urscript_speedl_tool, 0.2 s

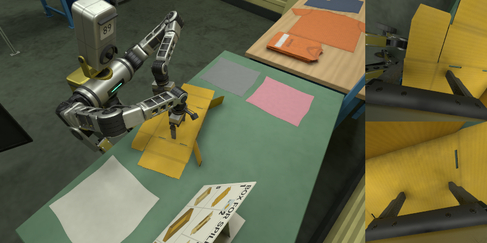R -5 788 639, 1 100 0, -36 0 -93, 110. L -71 793 831, 14 99 -5, 92 -15 -36, 104. Base. Camera 1622, 1 76 65, 100 -2 0

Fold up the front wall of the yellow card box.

speedl(in_tool([0.000, 0.000, 0.000, 0.00, 0.00, 0.00]), a=5) # right
rq_move(1) # right
speedl(in_tool([-0.002, 0.015, 0.001, 0.00, 0.00, 0.00]), a=5) # left
rq_move(14) # left
set_base([0.000, 0.000, 0.00])
